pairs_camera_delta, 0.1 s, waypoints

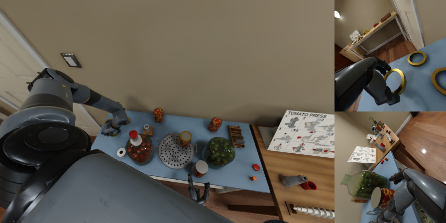R 162 361 622, 24 -67 70, 84 51 20, 96, tips 17 -11 122, 29 103 125, 6 105 125, -13 40 67. L -378 145 845, -3 57 82, 99 -10 11, 63, tips 16 -8 124, 28 -91 125, 6 -86 125, -13 -40 59. Base. Head 25 53. Camera 834, 0 -60 -80

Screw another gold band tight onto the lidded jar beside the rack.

R: position x=+4 y=+23 z=+10 rotation rx=-7.5 ry=+11.1 rz=-28.2 thumb thumb_x=+0 thumb_y=+0 thumb_z=+0 index index_x=+0 index_y=+2 index_z=-1 middle middle_x=+0 middle_y=+0 middle_z=+0 ring ring_x=+0 ring_y=+0 ring_z=+0 | L: position x=+150 y=-82 z=-26 rotation rx=+12.4 ry=-23.1 rz=-9.9 grip=-14 thumb thumb_x=+4 thumb_y=-38 thumb_z=-8 index index_x=-2 index_y=+21 index_z=-1 middle middle_x=+0 middle_y=+19 middle_z=-3 ring ring_x=+0 ring_y=-1 ring_z=-1 | base forward=+0 left=+0 turn_left=+0.0 | head pan=-0.3 tilt=+0.0
